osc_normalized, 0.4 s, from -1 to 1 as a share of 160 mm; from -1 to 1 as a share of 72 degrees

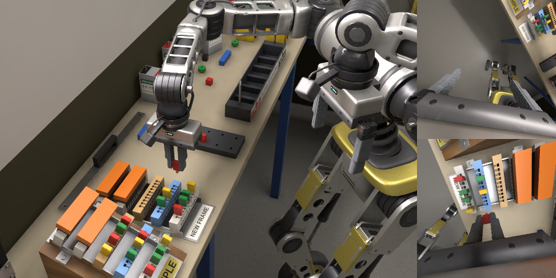R 495 -27 973, -1 0 -100, 77 -64 -1, 17. L 298 272 1221, 0 0 -100, 0 -100 0, 110. Base. Camera 688 782 1735, -24 -73 -64, -95 32 0

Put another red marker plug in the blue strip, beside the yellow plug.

[0.114, 0.110, -0.125, 0.000, 0.000, 0.000, 1.00, 0.000, 0.000, 0.000, 0.000, 0.000, 0.000, -1.00, 0.000, 0.000, 0.000]
